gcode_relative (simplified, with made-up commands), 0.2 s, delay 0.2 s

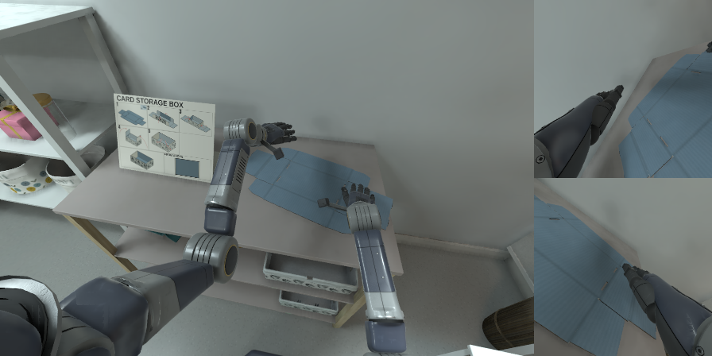R 603 -185 831, 20 -5 -98, 95 -25 20, 30, tips 55 104 74, 27 144 97, 4 154 102, -17 145 97, -39 120 89. L 724 94 966, 30 1 -95, -83 50 -26, 28, tips 56 -104 74, 26 -140 101, 4 -153 102, -18 -145 98, -39 -120 89. Base. Camera 114 13 1463, 69 12 -72, 17 -99 0

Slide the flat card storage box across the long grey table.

T1 G91 G1 X0.0 Y0.3 Z0.1 A0.0 B0.0 C0.0 S29.7
T2 G91 G1 X-3.9 Y16.9 Z-44.5 A-1.7 B2.6 C1.6 S27.9
